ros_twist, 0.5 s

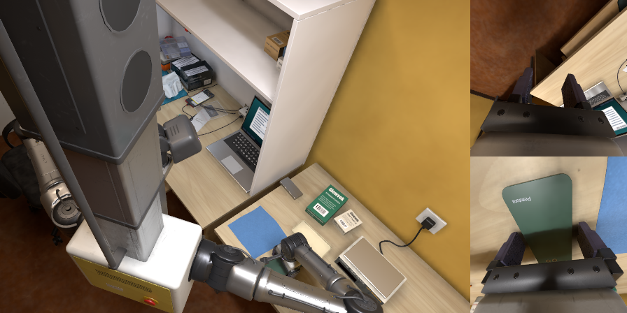R 245 -436 64, 0 -1 -100, 71 70 0, 94. L 347 215 225, 12 4 -99, 99 -1 12, 53. Base. Camera -306 -270 1316, 62 10 -78, 29 -95 10

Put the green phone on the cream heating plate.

right_twist: {linear: {x: 0.000, y: 0.000, z: 0.000}, angular: {x: 0.00, y: 0.00, z: 0.00}}
right_gripper: {position: 0.051}
left_twist: {linear: {x: 0.000, y: 0.000, z: 0.000}, angular: {x: 0.00, y: 0.00, z: 0.00}}
left_gripper: {position: 0.053}
cmd_vel: {linear: {x: 0.000, y: 0.000}, angular: {z: 0.000}}
